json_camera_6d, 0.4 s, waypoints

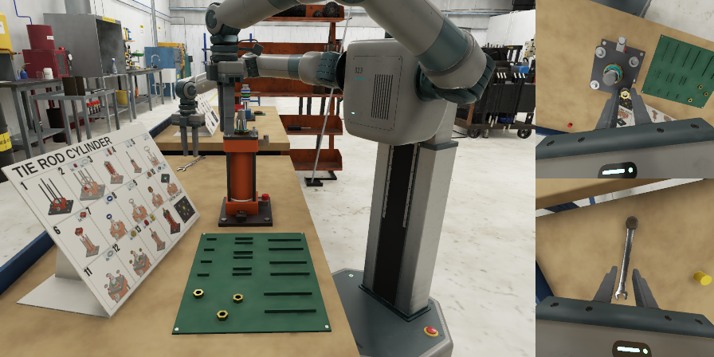R -322 -104 1465, -1 95 32, 96 10 -28, 34. L -106 -131 916, -1 95 33, 43 30 -85, 25. Base. Camera 430, 1 -94 -33
{"right": {"position": [-0.322, -0.104, 1.465], "rotation": [0.295, -0.308, 0.904, 0.955, 0.103, -0.277], "gripper": 0.034}, "left": {"position": [-0.106, -0.131, 0.916], "rotation": [0.900, -0.135, 0.414, 0.435, 0.296, -0.850], "gripper": 0.025}, "base": [0.000, 0.000, 0.000]}

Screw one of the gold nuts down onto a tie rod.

{"right": {"position": [-0.322, -0.104, 1.465], "rotation": [0.295, -0.308, 0.904, 0.955, 0.103, -0.277], "gripper": 0.034}, "left": {"position": [-0.106, -0.132, 0.915], "rotation": [0.449, -0.285, 0.847, 0.894, 0.153, -0.422], "gripper": 0.000}, "base": [0.000, 0.000, 0.000]}
